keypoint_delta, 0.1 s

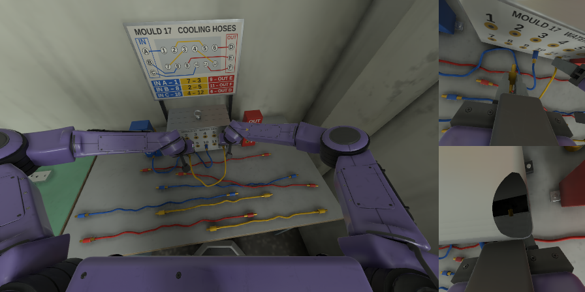R 23 619 490, -22 90 37, 97 17 15, 31. L -141 556 394, 9 90 43, 97 -17 15, 15. Base. Head 0 52. Camera 1537, 0 79 62, 100 0 0

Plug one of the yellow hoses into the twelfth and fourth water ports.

R516469479509501505509499499 L515499506485503498514498503 B500500500 E501499
